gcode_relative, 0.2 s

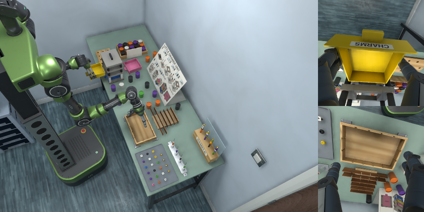R 458 -384 179, 0 0 -100, -9 100 0, 126, tips 0 -75 146, 12 74 147, -12 74 147. L 398 199 136, 26 -4 -97, 18 98 0, 106, tips 0 61 146, 12 -62 147, -12 -62 147. Base. Camera 3 -1083 1669, 36 40 -84, 81 -59 7

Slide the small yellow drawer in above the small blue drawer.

T2 G91 G1 X6.0 Y1.4 Z0.1 A-0.3 B0.4 C-0.5 S91.0
